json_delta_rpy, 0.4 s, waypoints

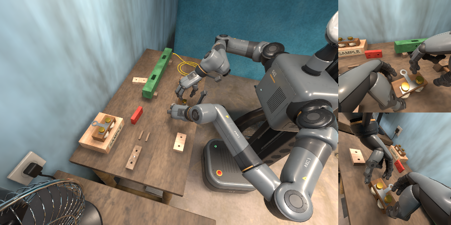R 513 -37 85, 0 -1 -100, 94 35 0, 42, tips 17 18 123, 26 76 125, 6 76 125, -13 40 67. L 535 49 56, -21 -54 -82, -98 16 14, 66, tips 17 -5 124, 27 -87 125, 6 -87 125, -13 -40 66. Base. Camera 608 555 674, -1 -62 -78, -100 -6 6

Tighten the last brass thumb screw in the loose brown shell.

{"right": {"position": {"x": 0.9, "y": -1.0, "z": -0.6}, "rotation": {"roll": 0.1, "pitch": 0.1, "yaw": -0.1}, "thumb": {"thumb_x": -0.4, "thumb_y": 0.2, "thumb_z": 0.4}, "index": {"index_x": 0.4, "index_y": 0.1, "index_z": 0.2}, "middle": {"middle_x": 0.0, "middle_y": -0.4, "middle_z": 0.2}, "ring": {"ring_x": 0.0, "ring_y": 0.0, "ring_z": -0.2}}, "left": {"position": {"x": -0.5, "y": -7.1, "z": -27.5}, "rotation": {"roll": 0.0, "pitch": 0.1, "yaw": 0.1}, "grip": 0.54, "thumb": {"thumb_x": 0.0, "thumb_y": -12.4, "thumb_z": 0.0}, "index": {"index_x": -0.2, "index_y": 7.0, "index_z": 0.0}, "middle": {"middle_x": 0.0, "middle_y": 7.5, "middle_z": -1.0}, "ring": {"ring_x": 0.0, "ring_y": 0.0, "ring_z": -2.0}}, "base": {"forward": 0.1, "left": 0.0, "turn_left": 0.0}}
